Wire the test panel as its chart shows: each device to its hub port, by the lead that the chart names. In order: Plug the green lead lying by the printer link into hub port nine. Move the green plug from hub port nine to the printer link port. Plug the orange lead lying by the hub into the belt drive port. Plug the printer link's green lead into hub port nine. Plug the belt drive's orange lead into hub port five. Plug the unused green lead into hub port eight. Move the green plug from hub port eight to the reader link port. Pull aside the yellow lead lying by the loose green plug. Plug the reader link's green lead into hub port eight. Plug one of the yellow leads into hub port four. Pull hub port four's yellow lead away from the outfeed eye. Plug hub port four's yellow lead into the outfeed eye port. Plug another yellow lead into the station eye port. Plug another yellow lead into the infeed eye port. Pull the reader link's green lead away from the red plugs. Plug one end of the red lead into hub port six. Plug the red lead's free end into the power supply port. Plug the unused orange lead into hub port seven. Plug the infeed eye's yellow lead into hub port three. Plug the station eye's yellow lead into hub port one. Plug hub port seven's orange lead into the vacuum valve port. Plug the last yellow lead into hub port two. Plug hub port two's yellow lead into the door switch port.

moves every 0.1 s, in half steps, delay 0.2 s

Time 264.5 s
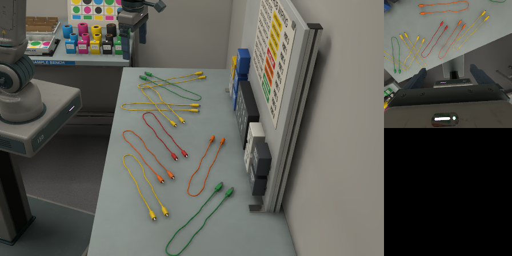C536 R461642547501600500470500405110e374581561

hold
B505500496
B518500486
B535499473
R507504496 B547498463
B550498461
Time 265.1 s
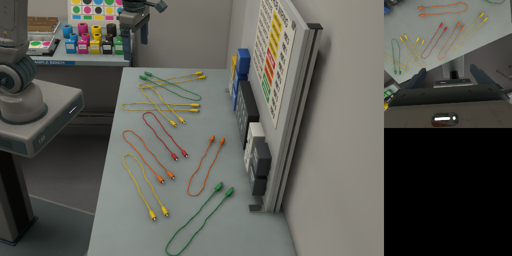C536 R464641544501600500468500405110e377581560

B543499468
B528499480
B511500495
B501500512
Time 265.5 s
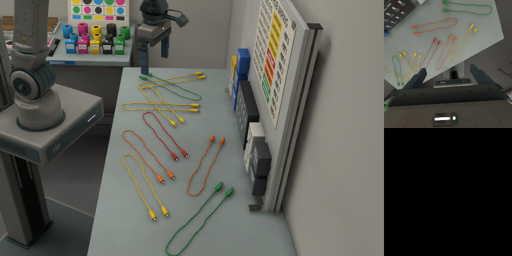C536 R480642524501600500458500409110e393581549

B498500530
R500500503 B499500545
R503500503 B500500558
B501500568
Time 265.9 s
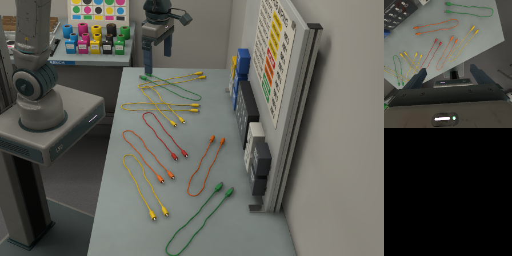C536 R481642529501600500462501407110e396581549

R500500503 B500500575
B500500577
B500500576
B500500570
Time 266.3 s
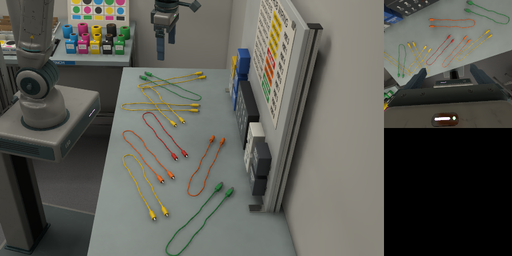C536 R485642552501600500481500402110e397581555

B500500561
B500500549
R500498497 B500500534
B500500517
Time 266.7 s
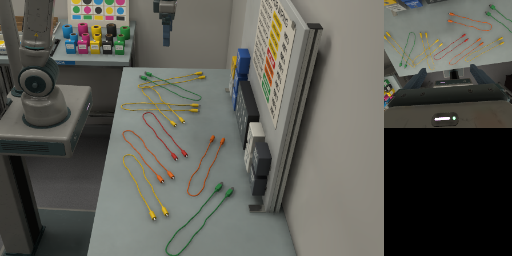C536 R484642576501600500499500400110e398581562

R501500496
hold
hold
hold
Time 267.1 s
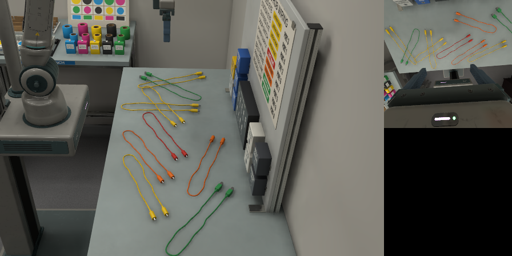C536 R484642581501600500504500400110e397581564

hold
R500502500
R500510500e500510500
R500524500e500524500
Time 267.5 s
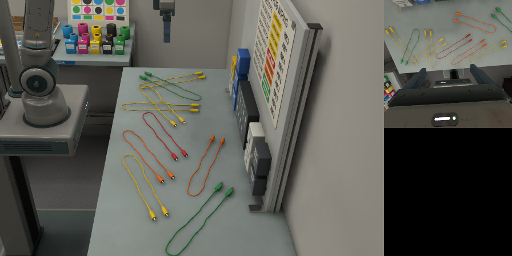C536 R484642580501600500504500400110e398581564

R500538500e500538500
R500550500e500544500
R500556500e500546500
R500550500e500546500
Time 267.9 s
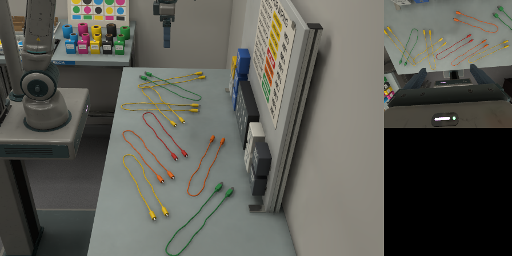C536 R484648580501600500504500400110e398585564

R500544500e500546500
R500544500e500546500
R500546500e500546500
R500546500e500546500
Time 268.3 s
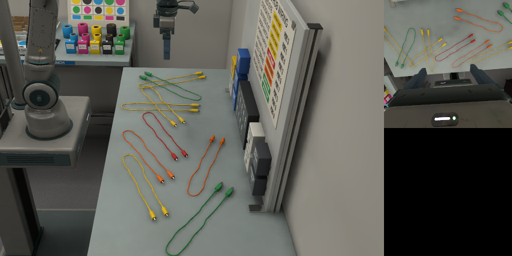C536 R484658581501600500504500400110e398595564

R500544500e500546500
R500542500e500546500
R501540499e500546500
R501532499e500544500
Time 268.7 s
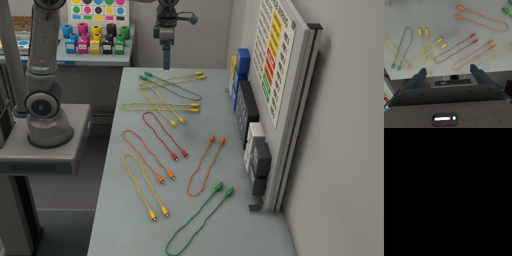C536 R484667581501600500504500400110e398604564

R500518500e500528500
hold
hold
hold
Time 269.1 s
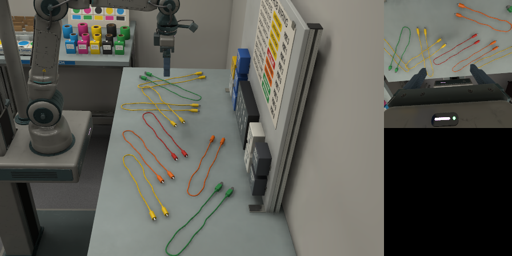C536 R484673581501600500504500400110e398612564

hold
R500502497500500500496
R504504493500494497500
R510508484501488493492
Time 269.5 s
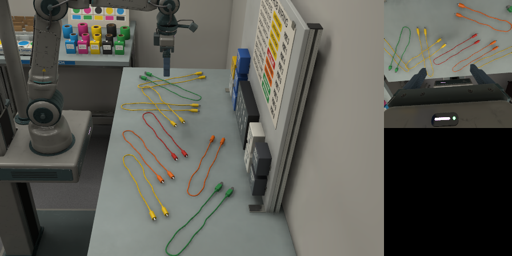C536 R484673581501600500504500400108e398612564

R525516460501482487500
R541526434502476486490
R557536411502472483500
R566544399504470482490
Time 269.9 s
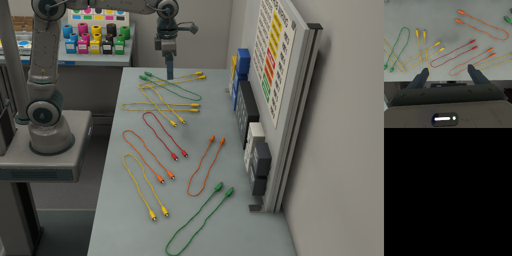C536 R487675575507600501513500401088e397612563

R567546392505470480500
R568546391507470481491
R570544389507470481500
R570544392509470481490
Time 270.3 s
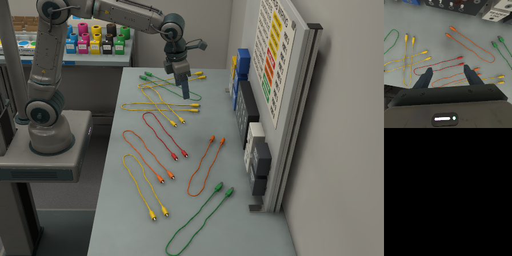C536 R501684555518598507534501406069e402613560

R570544392509470481500
R570544392509470481491
R568544394511470483500
R567544395512470484490
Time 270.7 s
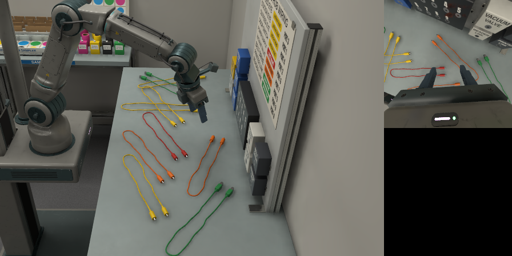C536 R515692533527595518553501415050e416618551

R567546395512472484500
R566548399512472484493
R559556407514472486500
R552566420512474487497
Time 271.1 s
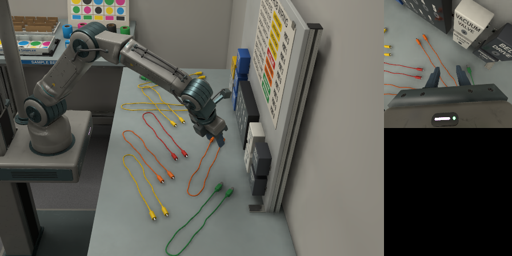C536 R529701512532589531570501428033e431630534

R538574440510480490500
R526576461508484491500
R514566480507488496500
R507556490506492497500
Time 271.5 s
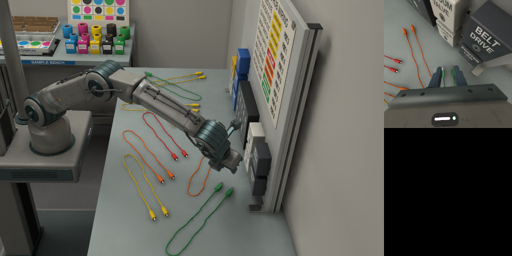C536 R538715497532584544581500441030e444651517

R503536500
R500520500
R499508499
hold
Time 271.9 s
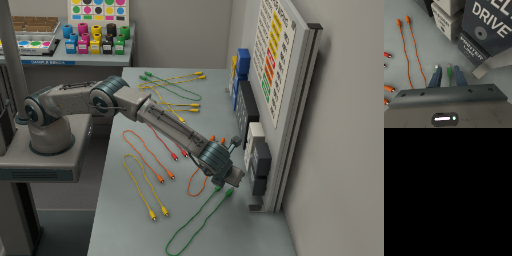C536 R540725495531582548584500445030e448661511

R499502501
hold
hold
hold
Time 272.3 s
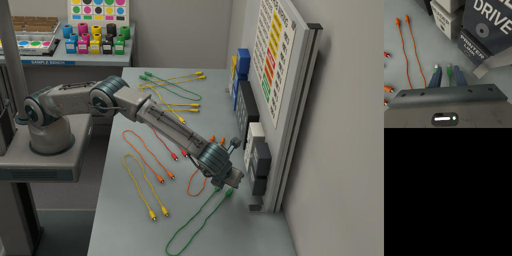C536 R540726495531582548584500445030e448661511

R500514500
R501530501500500500497
R501542501
R503540500499502499500
R500532500
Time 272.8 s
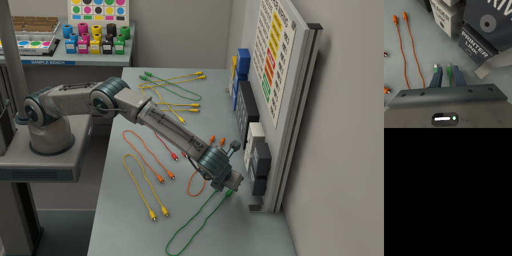C536 R540730495531582548584500445027e448662511

R500524500
R500516500
R500510500500500500473
hold
